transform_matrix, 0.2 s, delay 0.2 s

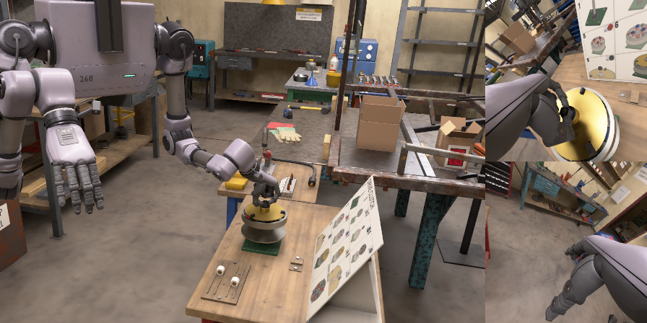R 477 -198 400, 0 0 -100, 100 0 0, 96, tips 15 -12 123, 26 105 124, 5 106 125, -16 106 122, -40 102 103. L 315 403 146, 1 0 -100, 6 -100 0, 7, tips 15 -30 108, 22 -60 108, 5 -44 73, -11 -40 65, -27 -38 59. Base. Camera 1278 -399 778, -75 55 -36, 58 82 4
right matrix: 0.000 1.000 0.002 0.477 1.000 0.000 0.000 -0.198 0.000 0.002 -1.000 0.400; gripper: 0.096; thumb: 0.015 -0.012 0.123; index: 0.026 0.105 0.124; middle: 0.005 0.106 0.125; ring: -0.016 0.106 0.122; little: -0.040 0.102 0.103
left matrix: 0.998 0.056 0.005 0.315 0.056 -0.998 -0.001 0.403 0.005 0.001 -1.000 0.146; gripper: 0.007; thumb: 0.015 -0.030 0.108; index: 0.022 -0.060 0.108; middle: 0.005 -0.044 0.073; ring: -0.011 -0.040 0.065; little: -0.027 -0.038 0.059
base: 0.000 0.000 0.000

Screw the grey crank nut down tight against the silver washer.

right matrix: 0.000 1.000 0.001 0.476 1.000 0.000 0.000 -0.198 0.000 0.001 -1.000 0.399
left matrix: 0.790 -0.613 -0.004 0.317 -0.613 -0.790 -0.001 0.405 -0.002 0.003 -1.000 0.146; gripper: 0.000; thumb: 0.018 -0.046 0.100; index: 0.021 -0.047 0.100; middle: 0.005 -0.044 0.068; ring: -0.011 -0.040 0.061; little: -0.027 -0.038 0.055
